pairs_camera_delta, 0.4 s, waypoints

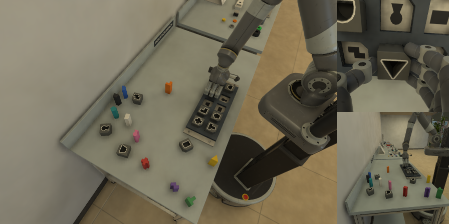R 272 -133 1109, -4 53 85, -46 74 -49, 48, tips 0 -35 175, 30 27 176, 0 36 178, -30 35 178. Base. Camera 927, 3 -52 -85

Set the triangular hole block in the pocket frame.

position x=-1 y=+5 z=+8 rotation rx=+0.1 ry=+0.0 rz=+0.1 grip=-15 thumb thumb_x=+0 thumb_y=+16 thumb_z=-4 index index_x=+0 index_y=-1 index_z=+0 middle middle_x=+0 middle_y=-14 middle_z=-3 ring ring_x=+0 ring_y=-10 ring_z=-2
